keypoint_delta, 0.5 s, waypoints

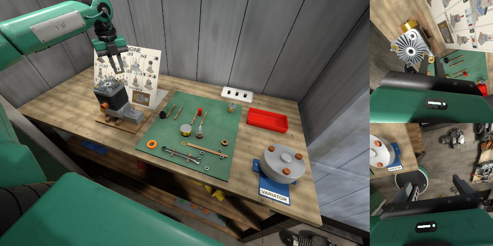R 520 294 81, 0 100 0, 93 0 -37, 110. L -278 302 595, 1 100 0, 88 0 48, 17. Base. Head 22 46. Camera 548, 0 73 69, 100 0 0

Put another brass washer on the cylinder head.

L426508506494500497506500503 B500500500 E500500
